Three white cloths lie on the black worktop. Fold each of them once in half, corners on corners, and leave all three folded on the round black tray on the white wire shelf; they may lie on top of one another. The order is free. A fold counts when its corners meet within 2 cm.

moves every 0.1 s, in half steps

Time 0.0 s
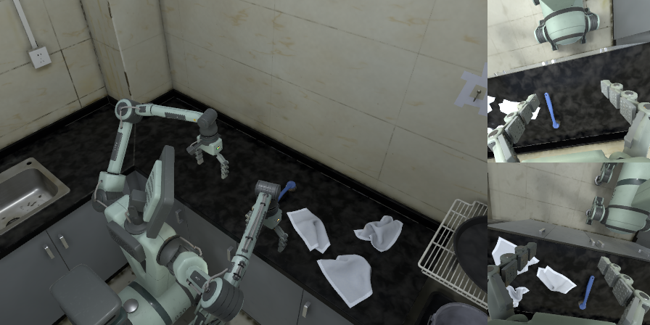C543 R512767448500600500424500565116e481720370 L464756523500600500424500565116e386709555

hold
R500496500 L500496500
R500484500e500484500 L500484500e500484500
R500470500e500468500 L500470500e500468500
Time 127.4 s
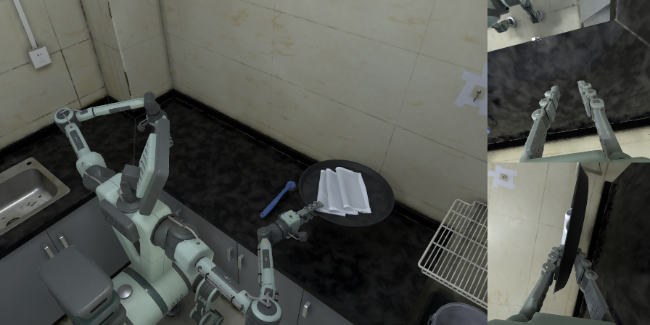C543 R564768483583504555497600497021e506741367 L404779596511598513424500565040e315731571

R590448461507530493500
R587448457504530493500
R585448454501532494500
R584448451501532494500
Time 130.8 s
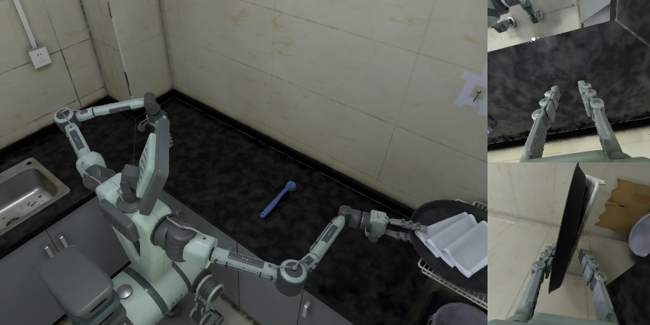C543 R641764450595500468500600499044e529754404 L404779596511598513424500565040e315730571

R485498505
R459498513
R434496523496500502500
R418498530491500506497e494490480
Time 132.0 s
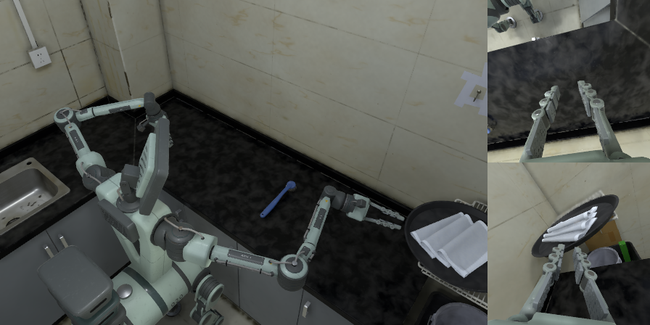C543 R625761461592519467463565433016e530749406 L404779596511598513424500565040e314730571

R503492514443488535492e506480518
R504494517443486535500e506478520
R505494515449484534491
R503494514455486531500
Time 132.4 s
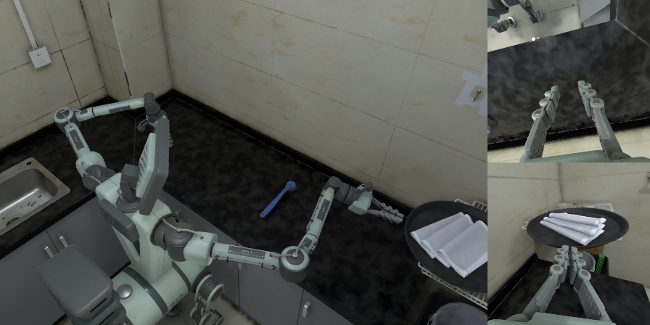C543 R626759465590529466460521411000e531745410 L404779596511598513424500565040e314730571

R509494505465488523500
R519498495480492513500
R532500487491496506500
R539500479497498501500
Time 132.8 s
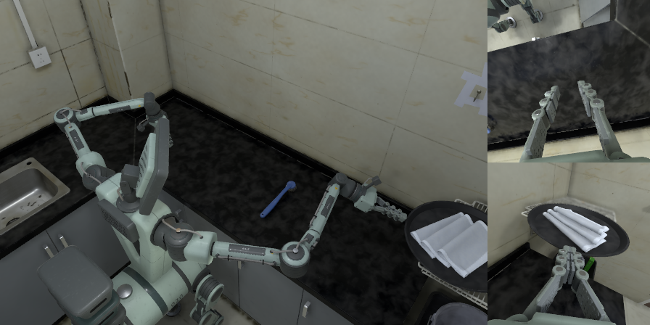C543 R630758464588534466464500407000e531743413 L404779596511598513424500565040e314730571

R549500474499496497500
R564502464499492497500
R573504458500490496500
R575504455500490496500
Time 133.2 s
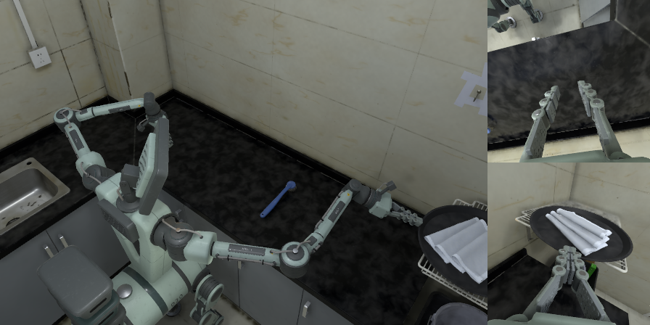C543 R643758458590532470469500405000e531744413 L404779596511598513424500565040e314730571

R574504456499490494500
R575504459499490494500
R569504460499492494500
R559502466499492494500
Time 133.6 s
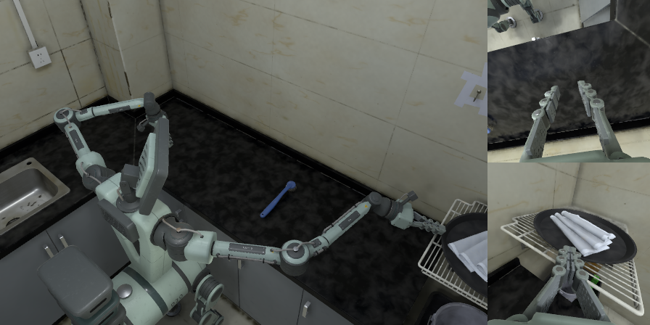C543 R658758449593529476475500403000e532745416 L404779596511598513424500565040e314730571

R540504477
R520504487
R497498498e500494488
R474488505e493490470
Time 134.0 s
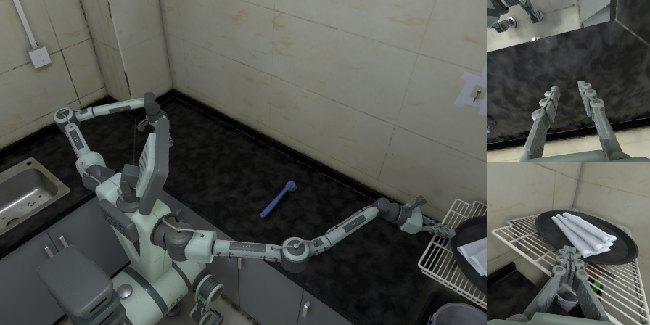C543 R663758446593528478477500403000e532745417 L404779596511598513424500565040e314730571

R449474514502500501511e490490452
R430464515502502504500e489488449
R419456514501502506523
R415454511502502508500
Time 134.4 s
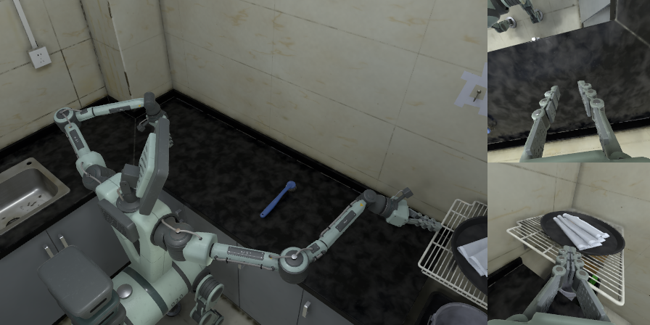C543 R648751449593530478476500403000e530742406 L404779596511598513424500565040e315730571

R415454511501504510534
R417456512501504510500
R430462511502502508528
R446470507501502506500
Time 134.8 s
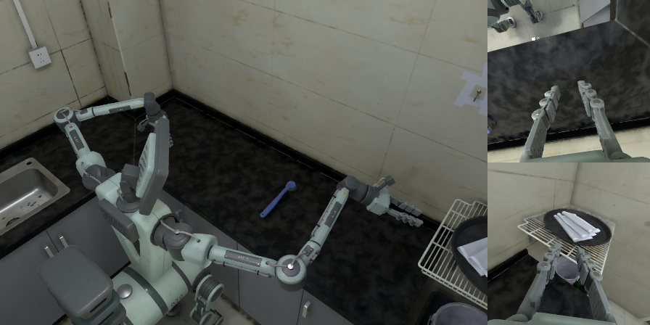C543 R631742452590536477475500403039e527740399 L404779596511598513424500565040e315730571

R467482503
R486494503
hold
hold
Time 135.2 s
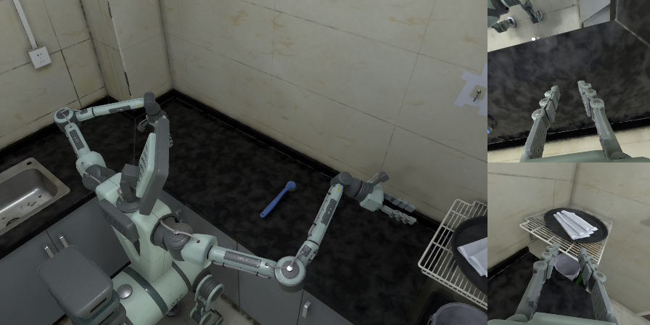C543 R627740452590537476474499403040e527740398 L404779596511598513424500565040e315730571

hold
hold
hold
hold
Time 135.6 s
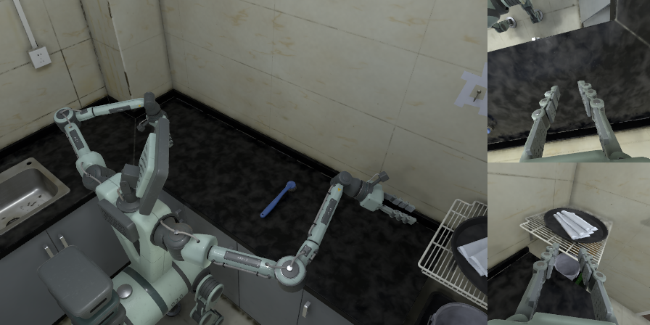C543 R627739452590537476474499403040e527740398 L404779596511598513424500565040e314730571

hold
hold
hold
hold
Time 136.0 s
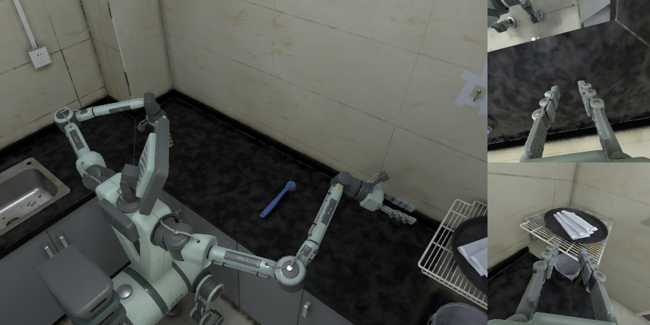C543 R627739452590537476474499403040e527740398 L404779596511598513424500565040e314730571

done
